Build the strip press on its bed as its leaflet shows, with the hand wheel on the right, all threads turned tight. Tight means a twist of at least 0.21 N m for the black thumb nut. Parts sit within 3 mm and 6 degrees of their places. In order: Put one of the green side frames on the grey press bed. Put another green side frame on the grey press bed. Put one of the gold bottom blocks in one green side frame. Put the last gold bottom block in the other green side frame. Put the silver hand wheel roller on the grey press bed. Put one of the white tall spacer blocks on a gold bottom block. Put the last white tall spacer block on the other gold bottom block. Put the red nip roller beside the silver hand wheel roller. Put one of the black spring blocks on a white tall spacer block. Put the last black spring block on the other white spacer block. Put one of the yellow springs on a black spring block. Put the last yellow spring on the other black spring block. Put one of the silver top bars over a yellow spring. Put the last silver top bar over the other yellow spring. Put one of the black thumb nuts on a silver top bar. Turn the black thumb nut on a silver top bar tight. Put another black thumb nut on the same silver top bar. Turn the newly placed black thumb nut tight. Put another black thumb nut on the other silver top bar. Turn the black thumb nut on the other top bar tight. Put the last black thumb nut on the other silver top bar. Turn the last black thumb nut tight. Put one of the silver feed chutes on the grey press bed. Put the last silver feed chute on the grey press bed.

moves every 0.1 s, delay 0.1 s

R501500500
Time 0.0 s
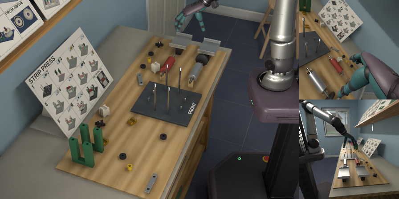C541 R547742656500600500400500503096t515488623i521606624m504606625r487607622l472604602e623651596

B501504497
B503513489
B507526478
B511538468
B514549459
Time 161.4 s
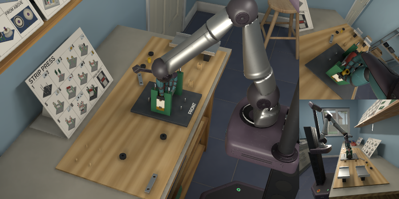C541 R514769578501600502520498598014t515532625i522562626m504561625r488556622l472558610e573656540

Rt500495500i500505500m500505500r500505500l500505500
Rt500493500i500507500m500507500r500508500l500512500
Rr500509500
Rt500497500r500508500l500507500
hold
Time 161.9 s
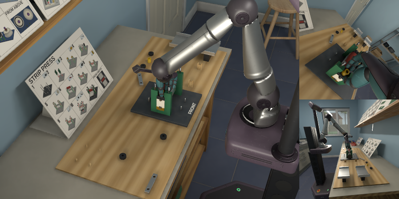C541 R514769578501600502520498598028t515525625i522569626m504568625r488566622l472570610e573656540

Ri499500500
hold
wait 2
R501489500
R501476501t500498500i500503500m500504501r500503500l500503500
R501459504
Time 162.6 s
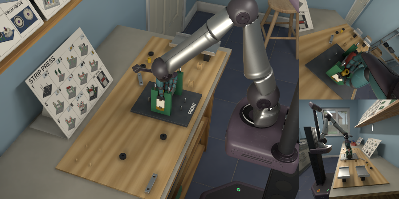C541 R514766578501600502520497598030t515524625i521569626m504569625r488569622l472571610e576655540

R501450510
R498454526499499500500m500501500
R495466543499498500500
R493488558499497500500
R492506564500497500500e482506519
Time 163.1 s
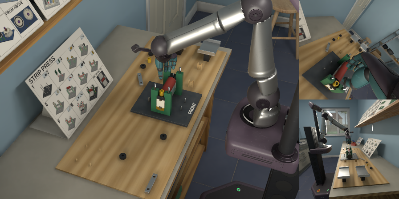C541 R513750588501600501518498598034t515523625i521572626m504572626r488572622l472573610e584653540

R493518566500497500500
R493522566500497500500
R493523566500497501500
R492524565500496501500
R492524565500496501500
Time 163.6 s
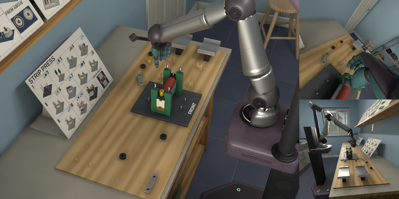C541 R509758618501600500513499599034t515523625i521572626m504572626r488572622l472573610e571658552

R492524565500496501500
R492524565500497501500
R492524566501497501500e480527542
R492524566501497501500
R492524565500497501500
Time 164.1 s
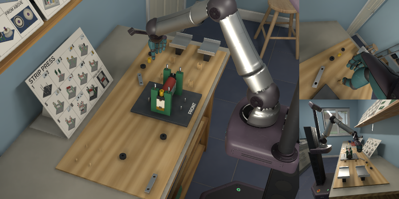C541 R505769647501600500508500600034t515523625i521572626m504572626r488572622l472573610e561669569

R492524564500497501500
R492526562500497501500
R493533554500497501500
R495540543500497501500
R497540526
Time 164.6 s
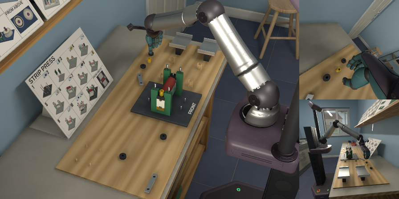C541 R502779670501600499504501600034t515523625i521572626m504572626r488572622l472573610e557682585

R498533512
R499520502501500501500
hold
hold
hold
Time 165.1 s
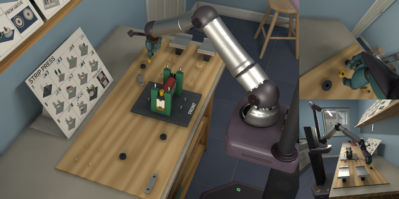C541 R501790675500600500503500600034t515523625i521572626m504572626r488572622l472573610e554692591

R500500499
hold
hold
R500500499
R500500498
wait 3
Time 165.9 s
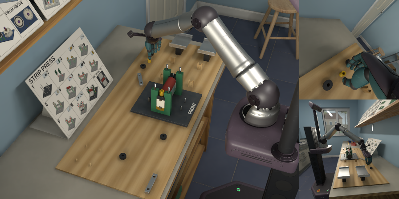C541 R501791675500600500503500600034t515523625i521572626m504572626r488572622l472573610e553692591

R500506499
R501513499
R501518499
R501517499
R501512499e498508504
hold
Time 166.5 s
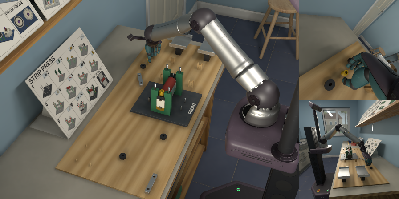C541 R501796675500600500503500600034t515523625i521572626m504572626r488572622l472573610e552695591

hold
Rt500506500i500493500m500494500r500495500l500495500
Rl500491500
Rt500506500i500493500m500494500r500495500l500496500
Rt500505500i500495500m500494500r500495500l500495499
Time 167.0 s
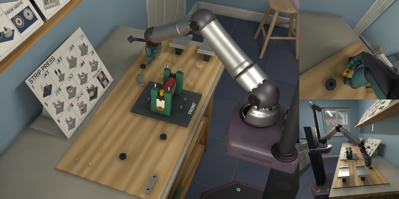C541 R501798675500600500503500600025t515527625i521567626m504567626r488568622l472569610e552696592

Rt500507498i500495499m500497499r500495500
Rt500503500i500498500m500497500
Rm500499500l500499500
Rt500501500i500497499m500499500r500494500l500494500
Rt501506498i500495498m500499499
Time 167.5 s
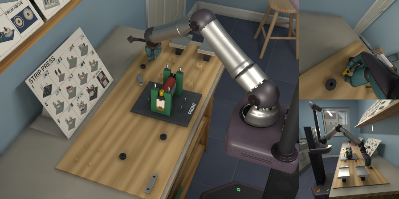C541 R501797675500600500503500600015t515532625i521562626m504562626r488562622l472564609e552696592

Rt500504498i500496499
Rt500504499m500499500r500497500l500497500
Rt500502499
R501497499t501503500i500496499
R501488499t501502500i500497499
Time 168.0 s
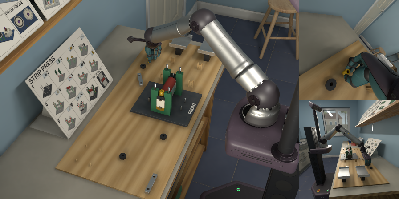C541 R501797675500600500503500600013t515533624i521561626m504561625r488555622l472557609e552696592

R501477498t501502500
R503461494t501501500
R506451488500501500500i500498500
R510446477501502500500
R514450465500503500500i500499500
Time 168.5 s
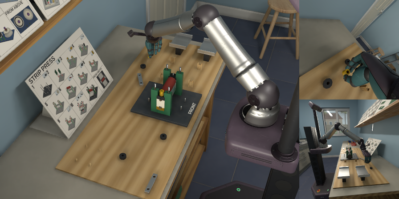C541 R502787673500600500503500600014t515532625i521561626m504560625r488555622l472557609e555689589

R518458455500504500500t500501499
R522465449500504500500e521458462
R524471445500504500500t500501500m500501500
R525474443500505500500
R525476442500505500500t500501500
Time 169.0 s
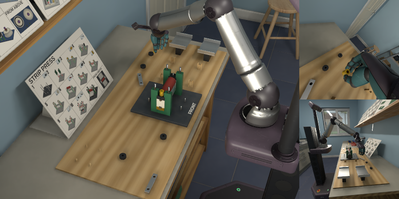C541 R509769655499600501508499600014t515532624i521561626m504561625r488555622l472557609e563670573

R524476442500505500500
R525476443500505500500
R525475443500505500500
R524476443500505500500
R524478445500504500500
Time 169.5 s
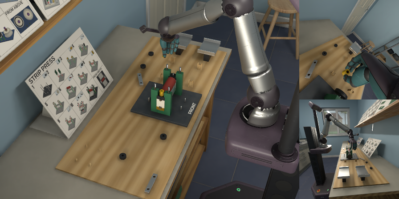C541 R520757628498600502516499599015t515532624i521561626m504561625r488555622l472557609e578655551

R521487453500504499500
R517499463
R510515478499502499500
R504527489
R502530497
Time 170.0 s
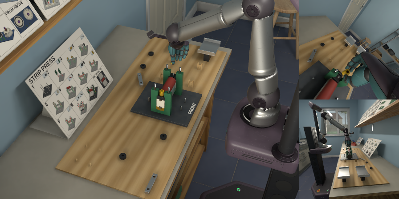C541 R527755611499600502521498598015t515532624i521561626m504561625r488555622l472557609e586652544

R501527500
R501517500
hold
hold
hold
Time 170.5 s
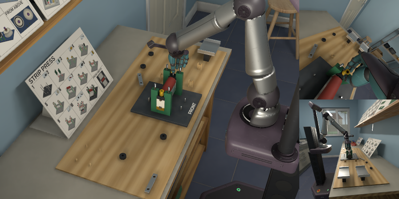C541 R527765611499600502521499598015t515532624i521561626m504561625r488555622l472557609e580654547

hold
hold
hold
R502499501
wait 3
R502502501501500500500
R502505502501500499500
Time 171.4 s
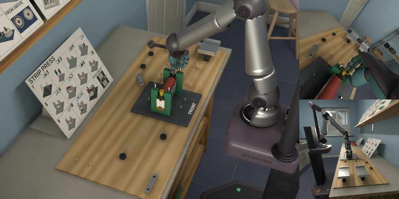C541 R527765611499600502521499598015t515532624i521561626m504561625r488555622l472557609e580654547

R502507501
R501507501501500499500
R501506500
R502506500
R502506500
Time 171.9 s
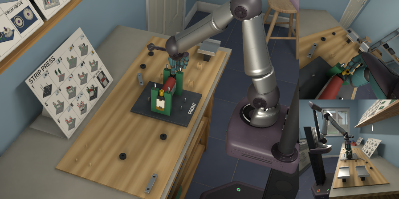C541 R528767612500600503521497598015t515532624i521561626m504561625r488555622l472557609e578655547

R501506500
hold
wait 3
Rt500501500i500499500
Rt500499500i500501500m500501500r500501500l500501500
Rt500496500i500503500m500504500r500504500l500504500
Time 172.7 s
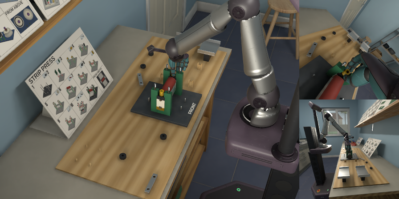C541 R528769612500600503521497598015t515532624i521561626m504561625r488555622l472557609e576655548

Rt500494500i500506500m500506500r500506500l500506500
Ri500507500r500511500l499512500
Rm500503500l500509500
Rr500507500l500507500
Rm500501500
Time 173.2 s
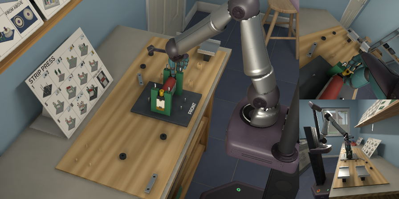C541 R528769612500600503521497598027t515526624i521568626m504568625r488567622l472569609e576655548

hold
hold
Ri500499499
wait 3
R502489500
R501476499t500497500i500504500m500503500r500503500l500503500
R501459497500499500500
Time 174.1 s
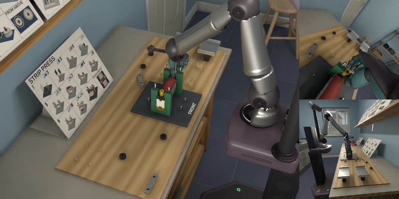C541 R528768612500600503521497598028t515525624i521568625m504568625r488569622l472570609e579655547

R500450491500497500500l500503500
R497451476500492500500
R493460460499487500500
R490480445499483500500
R489497438499480500500
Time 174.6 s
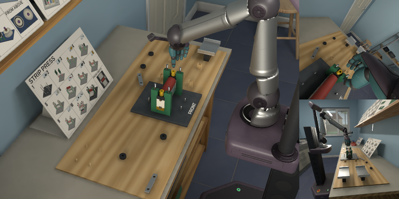C541 R526750605500600503513497599034t515522624i521572625m504571625r488572622l472574609e591651541

R488509434499479500500
R488513433499479500500
R488515433500479500500
R488516434499479500500
R488516434499479500500
